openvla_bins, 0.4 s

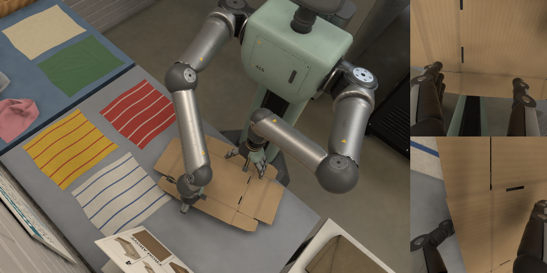R -46 224 1246, 2 32 95, 43 -86 28, 115, tips 0 -32 128, 23 101 131, 0 101 130, -23 101 131. L 156 105 1287, -9 51 85, -91 -40 14, 126, tips 0 76 145, 23 -74 147, 0 -74 147, -23 -74 147. Base. Camera 1202, 8 -50 -86

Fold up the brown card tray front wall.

128 128 128 128 128 128 232 128 128 128 128 128 128 128 128 128 128 128 128 125 143 119 128 128 128 255 128 128 128 128 128 128 128 128 128 128 128 128 128 128 128
